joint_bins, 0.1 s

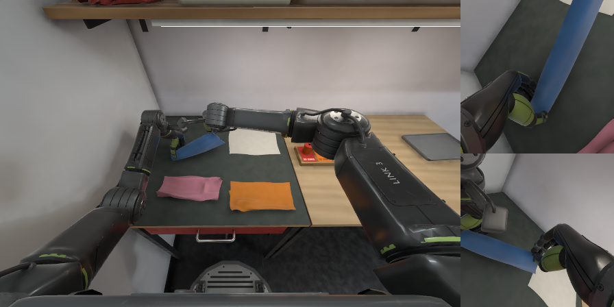R joints 86 5 -97 75 -138 60 -108, 613 84 969, 19 5 -98, 95 23 20, 0, tips 16 46 121, 21 55 125, 4 55 124, -12 53 121, -27 54 109. L joints 46 12 -10 62 20 -87 -10, 603 243 847, -29 7 -95, -92 24 30, 42, tips 15 -19 124, 21 -75 125, 4 -75 125, -13 -76 122, -28 -78 109. Torso joints 448. Base. Head 0 49. Camera 103 1 1414, 66 0 -75, 0 -100 0

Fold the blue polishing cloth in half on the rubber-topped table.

128 128 128 128 128 128 128 1 128 128 128 128 128 128 128 128 128 128 128 128 128 128 128 128 128 128 128 128 128 128 87 128 126 128 128 130 128 128 130 128 128 130 128 128 130 128 128 128 128 128 128 128
